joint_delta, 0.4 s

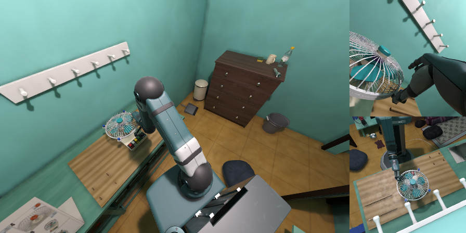R joints -6 45 124 -61 0, 637 81 971, 57 7 -82, 81 9 57, 62, tips 15 -5 124, 15 99 125, 6 44 74. Torso joints 718. Base. Camera 5 131 1666, 54 -35 -77, -54 -84 0

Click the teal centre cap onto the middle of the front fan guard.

R501522489488499500t499500500i500500500m500500500 B500500500
